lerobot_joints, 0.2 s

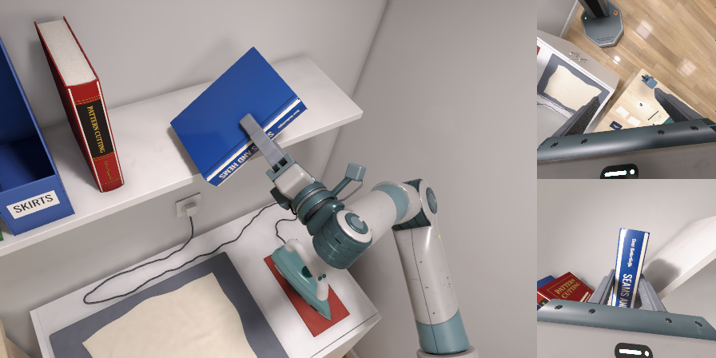R joints 138 54 -92 105 -147 104 116, 615 -513 1605, 70 -71 -1, -43 -42 -80, 50. L joints 145 12 -137 40 -34 115 -163, 623 236 1480, 0 0 -100, 0 100 0, 128. Torso joints 724. Camera 540 13 2132, 4 -62 -78, -97 -22 13
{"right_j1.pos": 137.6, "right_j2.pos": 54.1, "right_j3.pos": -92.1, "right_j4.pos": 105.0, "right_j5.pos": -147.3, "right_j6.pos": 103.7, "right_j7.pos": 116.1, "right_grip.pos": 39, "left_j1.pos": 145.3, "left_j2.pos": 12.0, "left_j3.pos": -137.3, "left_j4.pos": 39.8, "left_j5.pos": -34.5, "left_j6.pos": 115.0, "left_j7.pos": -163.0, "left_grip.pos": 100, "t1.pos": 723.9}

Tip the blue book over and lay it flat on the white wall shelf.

{"right_j1.pos": 136.0, "right_j2.pos": 57.3, "right_j3.pos": -90.6, "right_j4.pos": 109.2, "right_j5.pos": -148.9, "right_j6.pos": 104.6, "right_j7.pos": 125.8, "right_grip.pos": 31, "left_j1.pos": 145.4, "left_j2.pos": 12.2, "left_j3.pos": -137.3, "left_j4.pos": 40.1, "left_j5.pos": -34.5, "left_j6.pos": 114.8, "left_j7.pos": -163.0, "left_grip.pos": 100, "t1.pos": 723.7}
